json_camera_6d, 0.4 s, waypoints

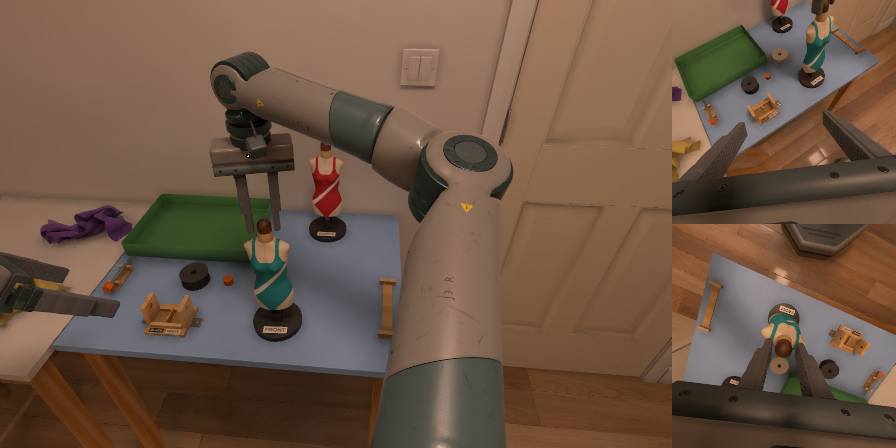R -134 -1 729, 0 79 61, -99 10 -12, 37. L -383 100 594, 33 31 89, 85 31 -42, 122. Base. Camera 719, -1 -80 -60
{"right": {"position": [-0.134, -0.001, 0.729], "rotation": [0.157, 0.599, -0.785, -0.988, 0.099, -0.122], "gripper": 0.037}, "left": {"position": [-0.383, 0.100, 0.594], "rotation": [0.412, -0.897, 0.160, 0.849, 0.314, -0.425], "gripper": 0.122}, "base": [0.000, 0.000, 0.000]}

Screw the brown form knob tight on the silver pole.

{"right": {"position": [-0.134, -0.001, 0.730], "rotation": [0.681, 0.442, -0.584, -0.732, 0.414, -0.541], "gripper": 0.000}, "left": {"position": [-0.383, 0.100, 0.594], "rotation": [0.412, -0.897, 0.160, 0.849, 0.314, -0.425], "gripper": 0.122}, "base": [0.000, 0.000, 0.000]}
